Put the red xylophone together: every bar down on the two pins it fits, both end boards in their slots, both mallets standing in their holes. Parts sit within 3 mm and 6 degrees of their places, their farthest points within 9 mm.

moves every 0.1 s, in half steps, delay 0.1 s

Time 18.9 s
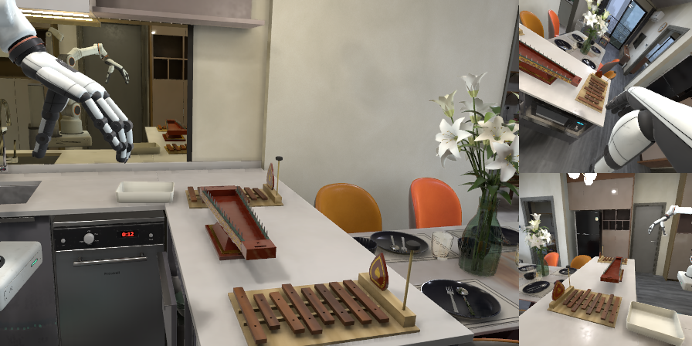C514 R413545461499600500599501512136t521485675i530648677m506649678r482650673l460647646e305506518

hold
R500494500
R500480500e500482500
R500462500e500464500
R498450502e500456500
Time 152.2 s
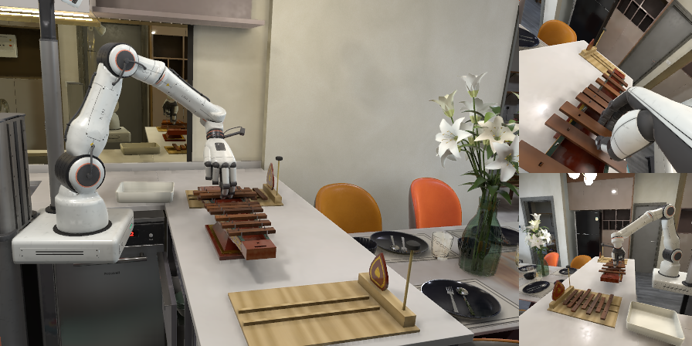C514 R472611621500600499532499405019t521546676i534587678m509587677r485561579l469560572e390499587

Rt500503500i500499500m500499500
Rt500499500i500501500m500501500
R498500498t500499500i500502500m499501500
Rt500498500i500502500m499502500
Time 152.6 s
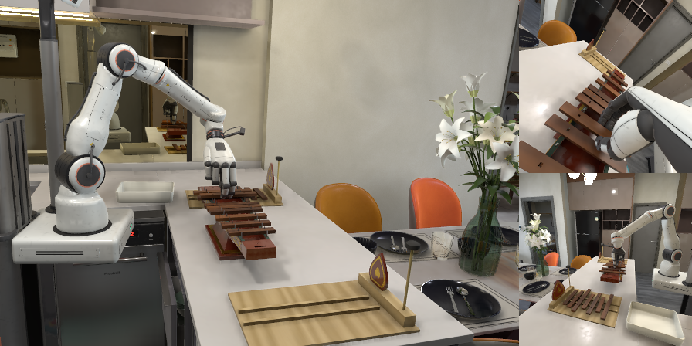C514 R472610621500600499532499405022t521545677i534588678m509588678r485561579l469560572e390499587

Rt500498500i500502500m500502500
Rt500494500i500505500m500505500r501498503l500498503
Rt500493500r501499505l500498504
Rt500493500i500502500m500503500r501497510l500497508
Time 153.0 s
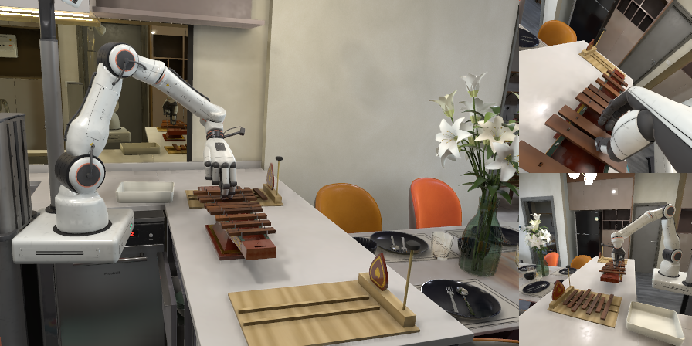C514 R472610621500600499532499405027t521543677i534591678m509591678r486561580l469559573e390499587

Rt500495500l500499504
R498494502500498500500t500496500r499500505l501500502
R493482509500496500500r499500503l501500502
R487470527500490500500t500501500r499500503
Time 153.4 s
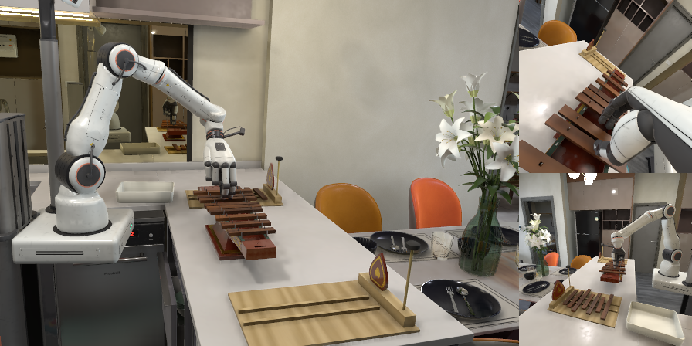C514 R472610621500600499532499405036t521537676i534594678m509594678r487558590l469557579e390499587

R476468558500478498500t500503500i500501500l500500502
R465476583500470498500r500499502l500500502
R460488592500468500500l500500502
R462494595500468500500
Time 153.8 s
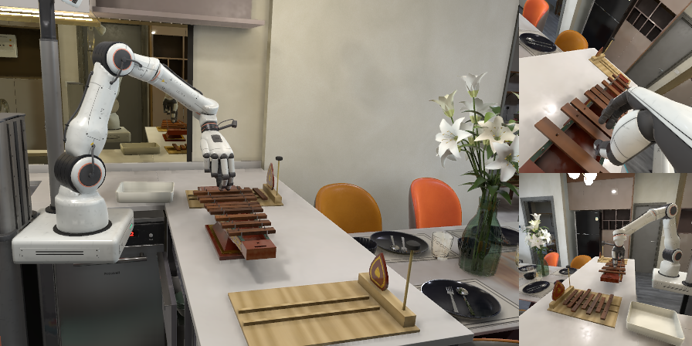C514 R468605633501600498546498411035t521538676i534594678m509594678r486558593l469557582e386498588

R462496597502466500500l501499501
R462498595502466500500l501499501
R462498593502466500500l501499501
R462498597504466500500
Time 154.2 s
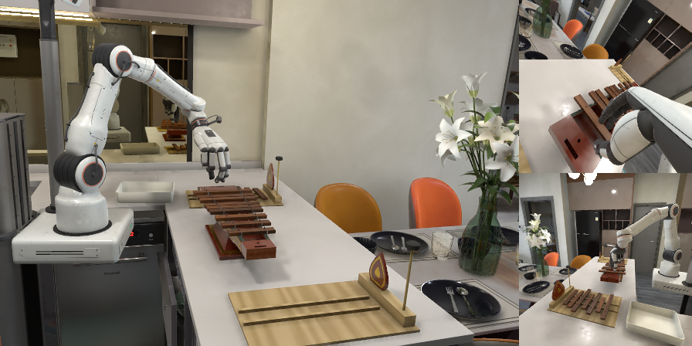C514 R460604654502600498566497425034t521539676i534594678m509594678r486557594l470556584e384500595

R462500595504466500500
R462500595502464500500l500500501
R465504589502464500500
R467508585504464500500
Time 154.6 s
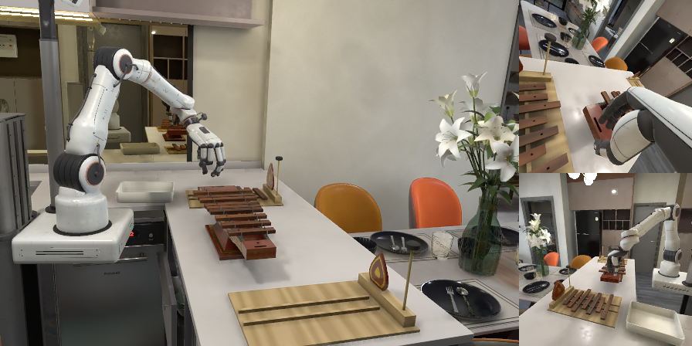C514 R452604675502600498583497444034t521539676i534594678m509594678r486557594l470556584e382502601

R468514579504464500500
R473518572502464500500
R475526564502464500500
R478530558504464498500
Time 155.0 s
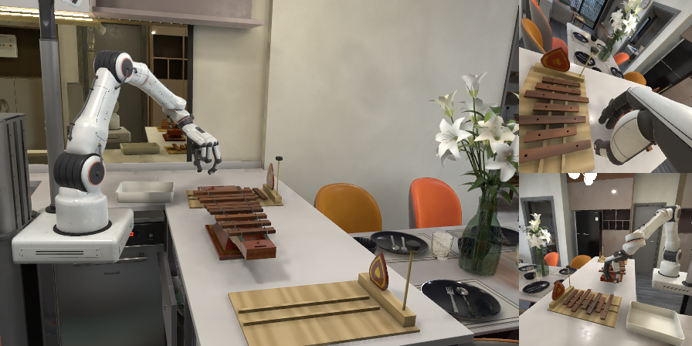C514 R445607693502600498595497468034t521539676i534594678m509594678r486557594l469556585e381505608

R481536548504464498500
R484540543502464500500
R486546535502464500500
R489552525502466500500
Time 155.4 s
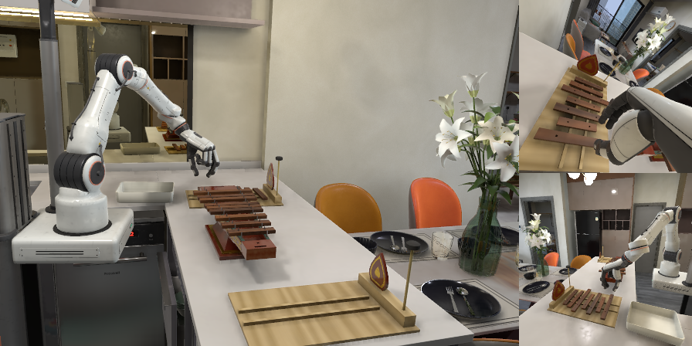C514 R441615705503600499600497495034t521539676i534594678m509594678r486557594l469556585e380507611

R492558517502466498500
R497554510502468498500
R500544502502476500500
R502528498504486500500
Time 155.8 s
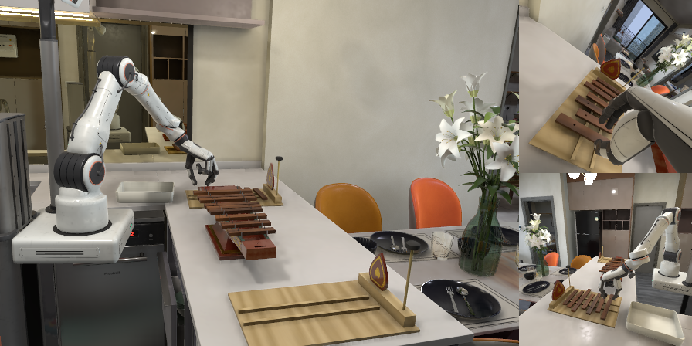C514 R439625709504600499598496517034t521539676i534594678m509594678r486557594l469556585e381509613

R500514496504494500500
R500502498502498500500
R500498498
hold
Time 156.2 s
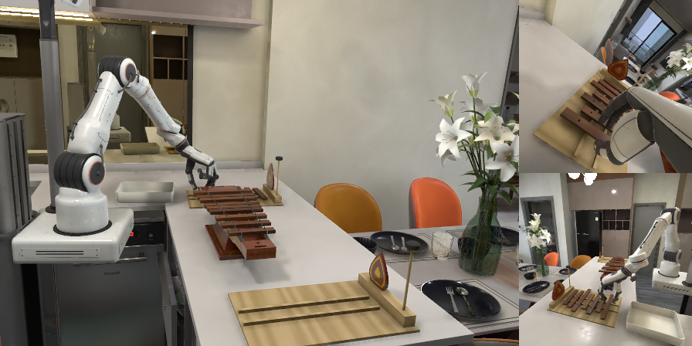C514 R439631710504600501596496527034t521539676i534594678m509594678r486557594l469556585e381509613

hold
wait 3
R498512498500502500500
R498526498500504500500
R500528498
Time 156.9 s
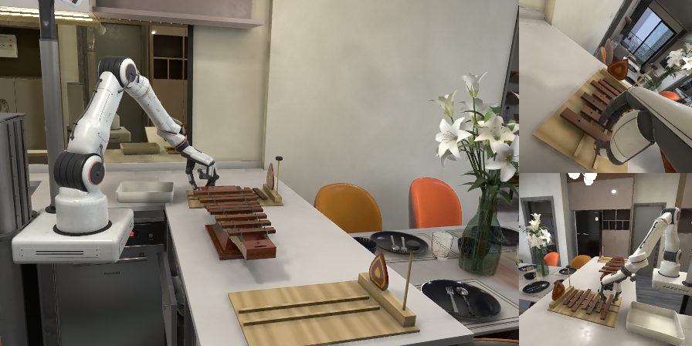C514 R439632710504600501596496526034t521539676i534594678m509594678r486557594l469556585e381509614

R498518498
R486508495
R477500492
R475498491
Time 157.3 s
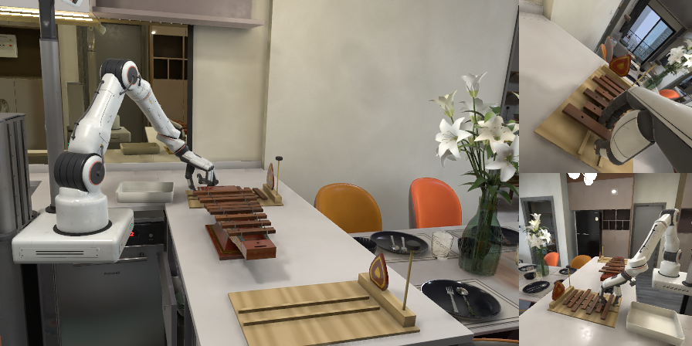C514 R438636710503600501597497525034t521539676i534595678m509594678r486557594l469556585e382511616

R481498494
R496500498
R512502501
R514510501
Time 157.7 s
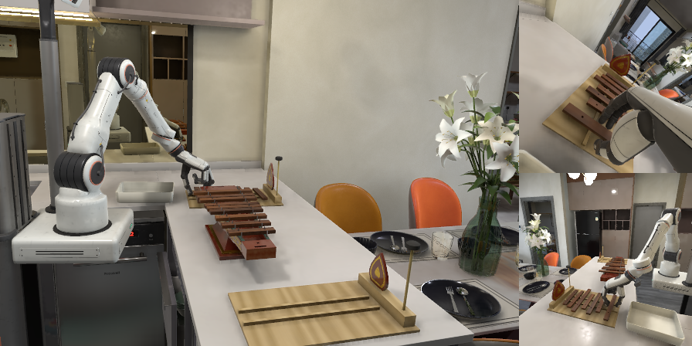C514 R434636709504600501597496525034t521539676i534595678m509594678r486557594l469556585e380510615

R504514498
hold
R498500498
hold
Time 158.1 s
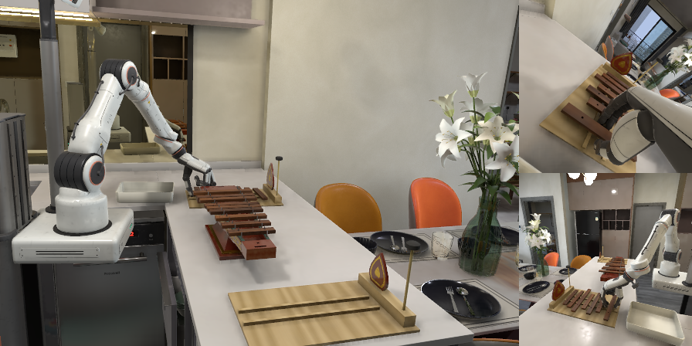C514 R436639709503600501597496525034t521539676i534595678m509594678r486557594l469556585e381511617

hold
Rt500502500i500498500m500497500
Rt500508500i500492500m500492500
Rt500501500i500499500m501500500
Rt501507499i499496499m500497499r500500499l501500498
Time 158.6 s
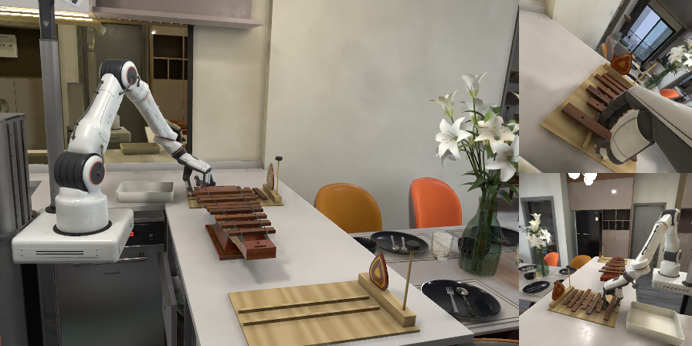C514 R436639709504600501597496525029t521541676i534592678m509591678r486557594l469556585e381511617

Rt501517496i498492498m500492497r500500496l501500496
Rt502527491i498486496m499486495
Rt502525491i498487496m499487495r500500496l501501496
Rt502525491i498487496r500500496l501501496
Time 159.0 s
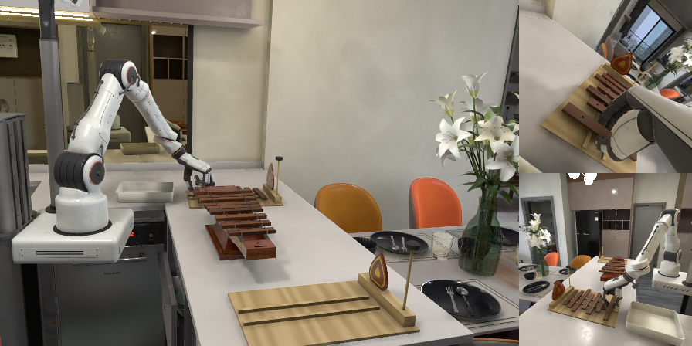C514 R436639709504600501597496525020t522547676i533588678m509588677r486557590l470556581e381511617

R500496498500502500500r500501496
R500476496500508500500r500501496l500501497
R501452494500516500500r500501496l500501497
R505428488500524502500
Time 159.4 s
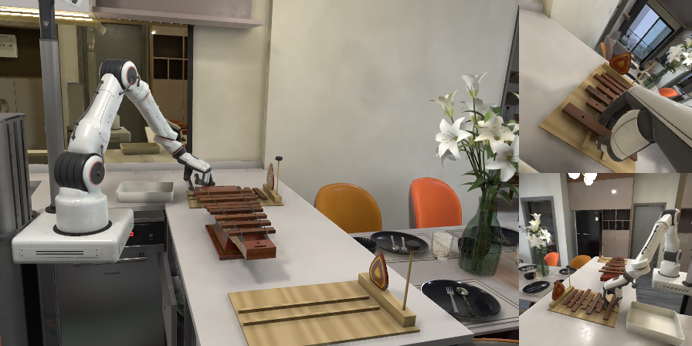C514 R436637709504600500597496523019t521547676i533588678m509588677r486557586l470557577e381511616

R508418481500532502500r500501496l500501497
R511416473500536502500
R514424465498538502500
R520436458498538502500r499502499l500501499
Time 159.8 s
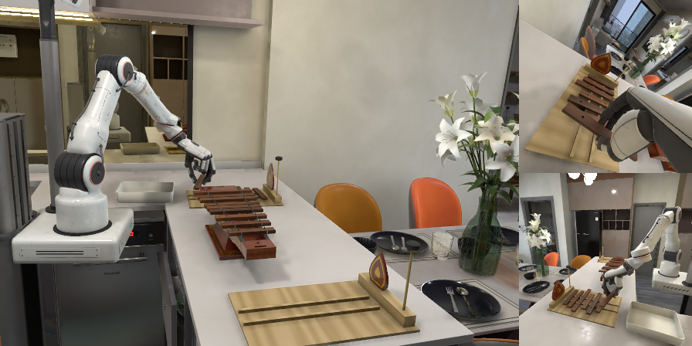C514 R437623706503600501600497504019t521547676i533588678m509588677r486558582l469558574e379507612

R523446452498538500500
R526454446498538500500
R528460443498538500500r500502499
R531468437498538502500
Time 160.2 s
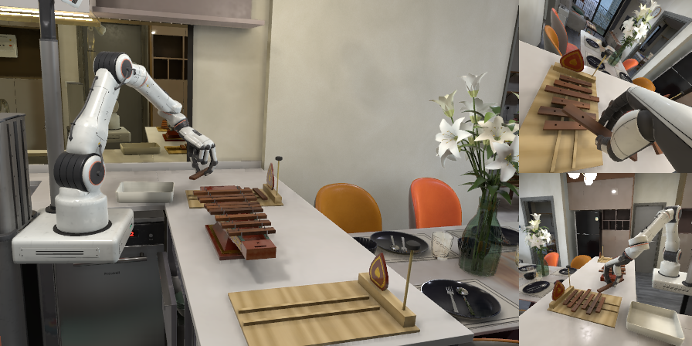C514 R441610697503600500597497476019t521547676i533588678m509588677r486560580l469560573e380505608

R533474433498538502500
R535478429498538500500
R536482425498538500500
R536488423498538500500
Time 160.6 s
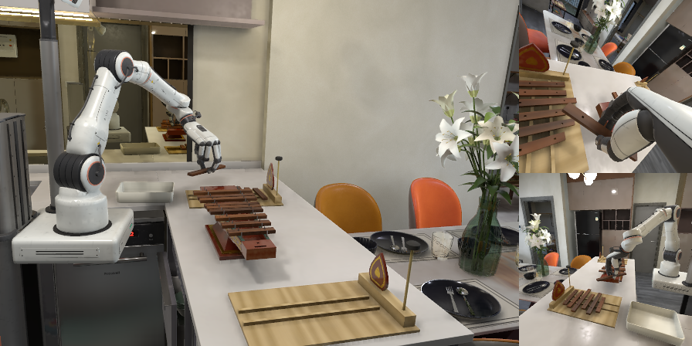C514 R449603682502600499585498447019t521547676i533588678m509588677r486561580l469560573e382504605

R538492419498538500500
R541496416496538500500
R541498414496538500500
R543504412498540500500
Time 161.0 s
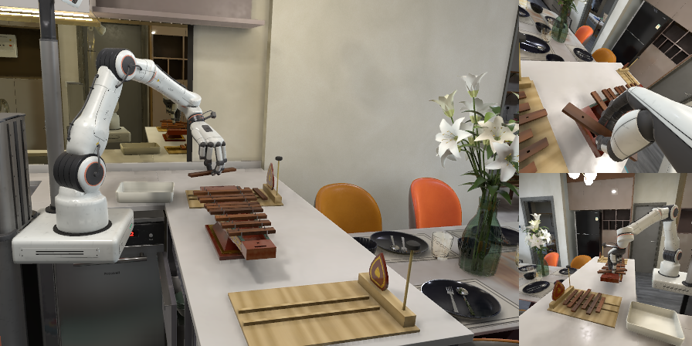C514 R456602668501600499569498428019t521547676i533588678m509588677r486561580l469560573e385503601

R543506410498538500500
R544512408496538500500
R539516416496536498500
R531522435496528498500
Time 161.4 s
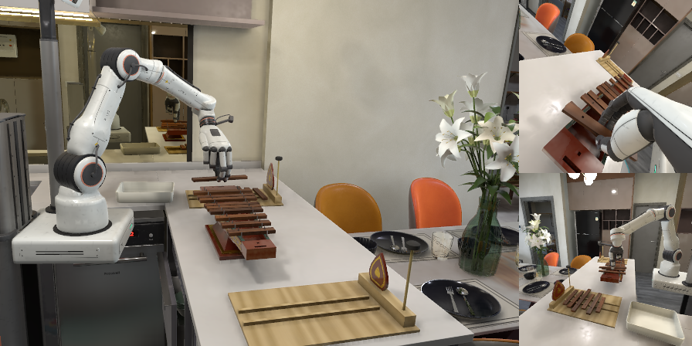C514 R466603647500600498543498410019t521547676i533588678m509588677r486561580l469560573e390502597

R521524456498518500500
R508516479498508500500
hold
hold
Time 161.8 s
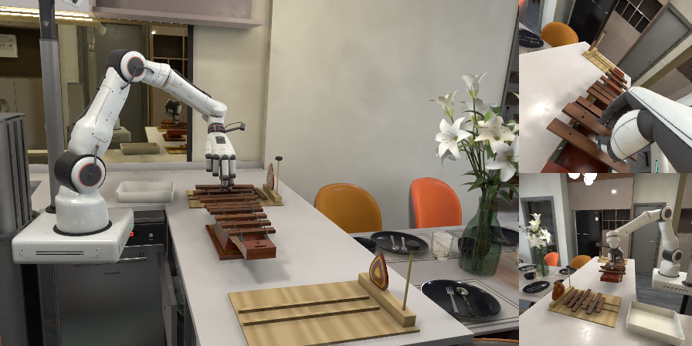C514 R471608637500600497529497404019t521547676i533588678m509588677r486561580l469560573e394503597

hold
hold
hold
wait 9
R496502496502498498500
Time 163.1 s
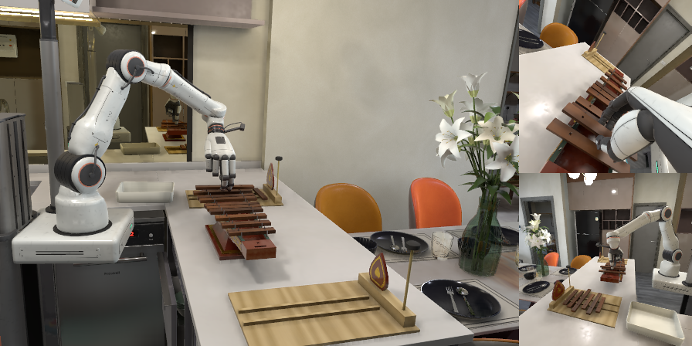C514 R471608637501600496530496405019t521547676i533588678m509588677r486561580l469560573e394504597

R494506495504494498500
R496508498504496498500
R498508498
R498510498
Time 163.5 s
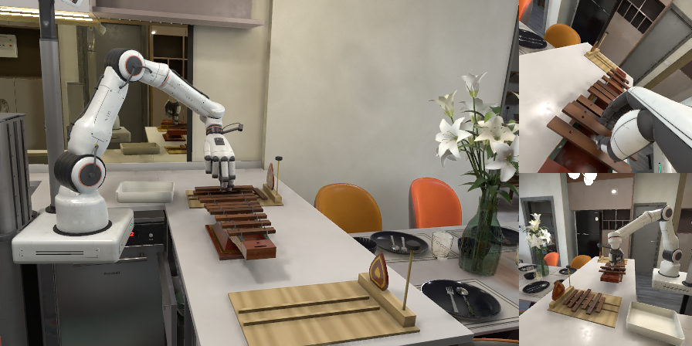C514 R470609637502600498532498405019t521547676i533588678m509588677r486561580l469560573e393503596

R498510498
hold
hold
hold
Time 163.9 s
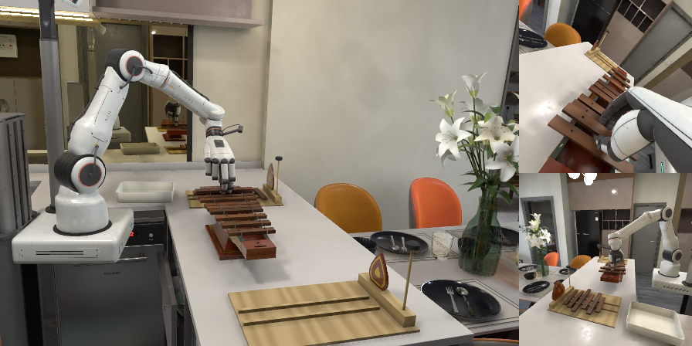C514 R470611637502600499532498405019t521548675i533588678m509588677r486561580l469560573e393503596

hold
hold
R498498498500500500500
Rt501524492i499486495
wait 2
Rt501515496i499492498m500492498
Rt500503500i499499500m500499500
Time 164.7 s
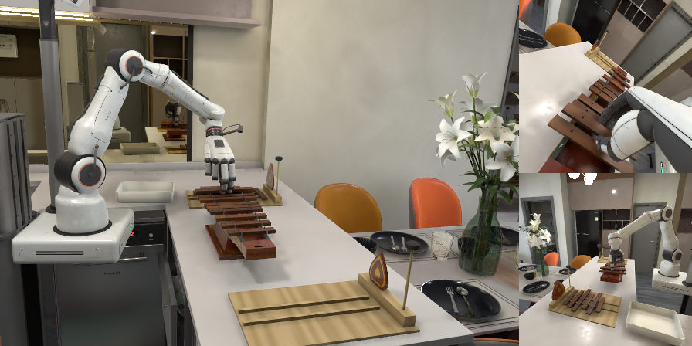C514 R470611637502600499532498405019t521547676i534588677m509588677r486561580l469560573e393503596

Rt500499500i500501500m500501500
Rt500499500i500502500m500501500
Rt500498499m500502499
Rt500498500i500502500
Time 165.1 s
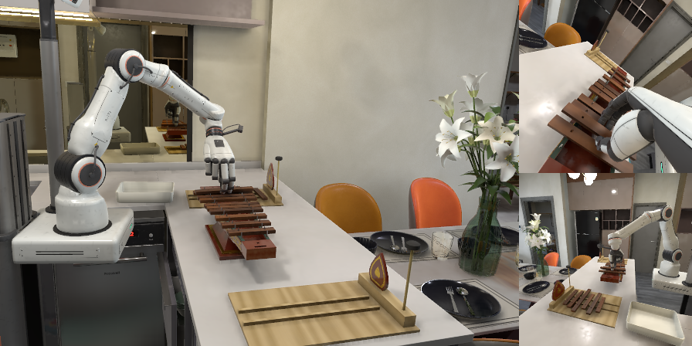C514 R470611637502600499532498405023t521546676i534590678m509590678r486561580l469560573e393503596

Rt500496500i499503500m500503499
Ri500502500m500502500
Rt500496500
Ri500499500
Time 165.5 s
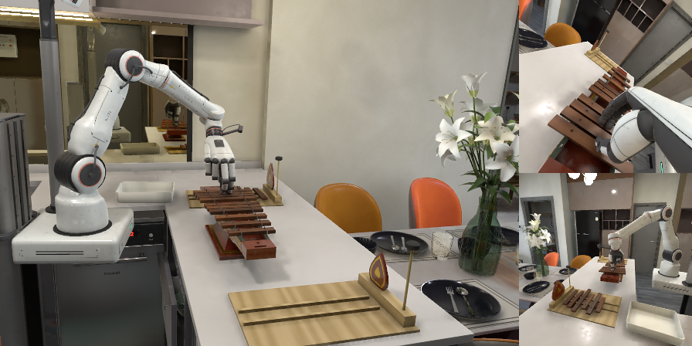C514 R470611637502600499532498405028t521543676i533593678m509593677r486561580l469560573e393503596

R498492502500498500500
R495476510500494500500
R489462529500488500500i500501500r500499502l500499502
R480456558500476500500t500499501m500501501r500499505l501497507
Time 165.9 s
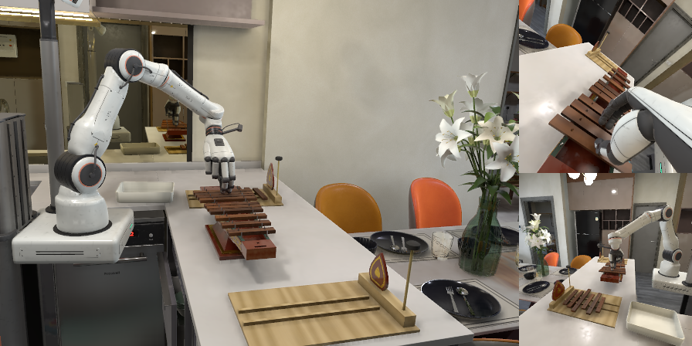C514 R470609638502600499534498406030t521541676i533592678m509593677r486561580l469560573e392502596

R474460580500466498500r500498505l500498505
R473470590500462498500t500499501i500501500r500497509l501498507
R473478588502462500500r500498507l501499506
R475484588502462500500r499501505l501499505
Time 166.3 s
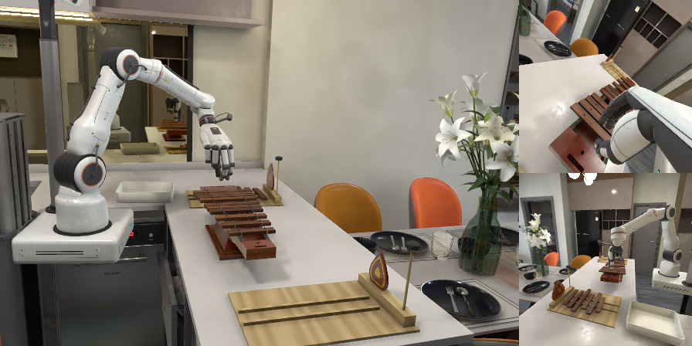C514 R465601654503600498554497416032t521540677i533593678m509594678r486558586l469557579e388502598

R473488584502462500500r500500503
R474492582502462500500r500499502l501500501
R476494578502462500500r500499502
R476500574502462500500
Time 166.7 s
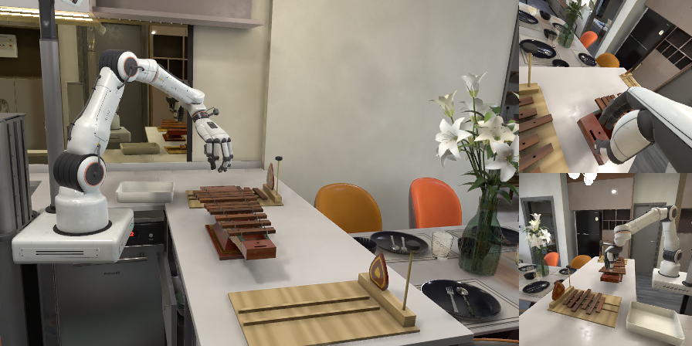C514 R460598673502600499575497434033t521539677i533594678m509594678r486558592l470556584e386504603

R478504574502460500500r500500501
R479510570502460500500
R479516566502462500500
R482524560504462498500
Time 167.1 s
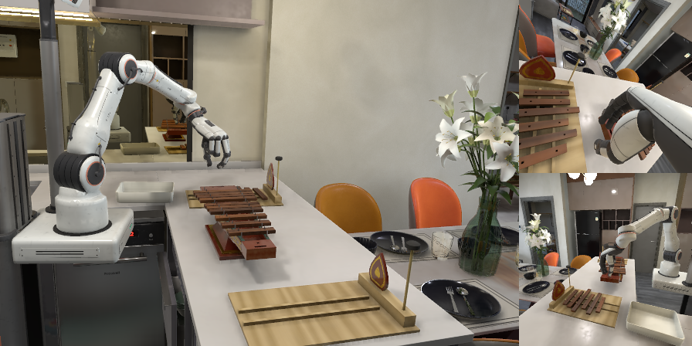C514 R456599688502600498590497456033t521539677i533594678m509594678r486557593l470556584e384506607

R484530557504462498500
R485538551502462500500
R485544547502462500500
R488554539502462500500
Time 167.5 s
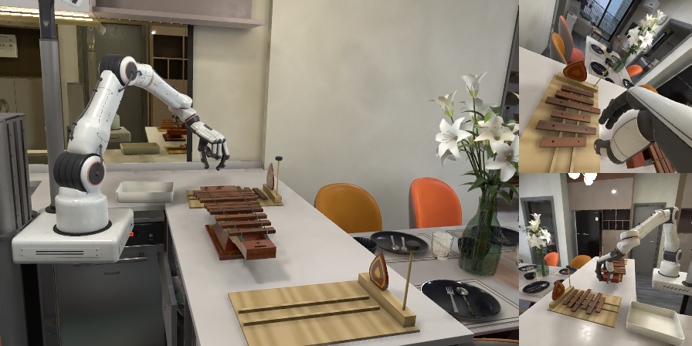C514 R452606703503600499599497486033t521539677i533594678m509594678r486557594l470556584e383508611

R491566531502462500500
R494578523504462500500
R496580516504466498500
R497566506504476498500
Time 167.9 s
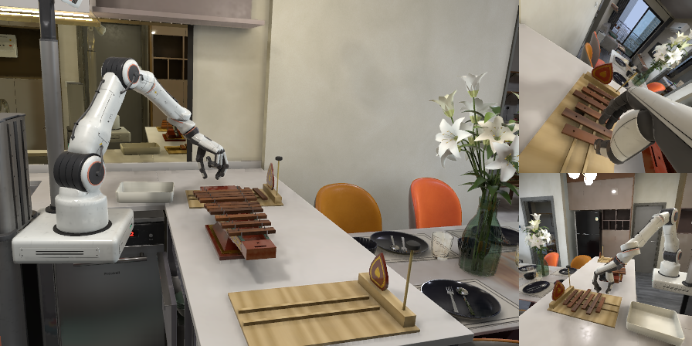C514 R449620711503600499599498515033t521539677i533594678m509594678r486557594l470556584e384510614

R498546500502484500500
R500522496502492500500
R500506496
hold
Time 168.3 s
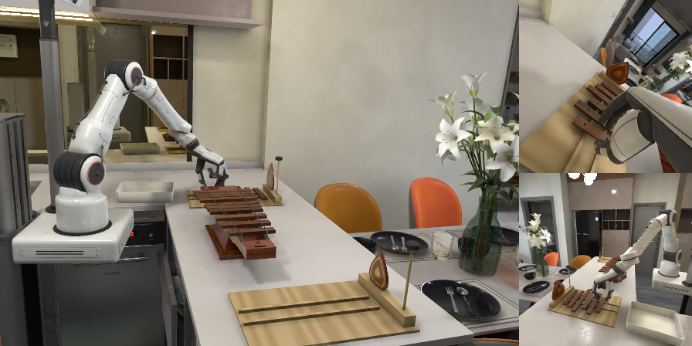C514 R449631712503600500596497529033t521539677i533594678m509594678r486557594l470556584e386511616

hold
hold
hold
R500498498
hold
hold
R500498498
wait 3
R500512498
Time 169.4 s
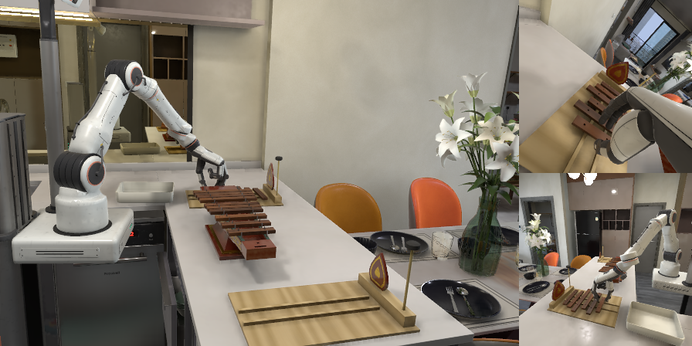C514 R449631712503600501596497528033t521539677i533594678m509594678r486557594l470556584e386511615

R502526498
R502528498
R498516498
R484506494
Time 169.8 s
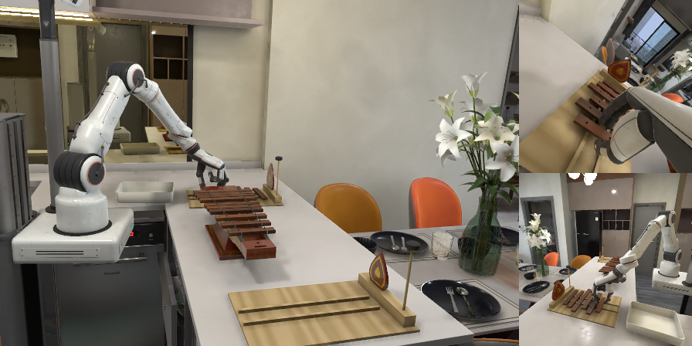C514 R449635712503600500596497528033t521539677i533594678m509594678r486557594l470556584e387513617

R473500489
R471498489
R479498492
R498500498
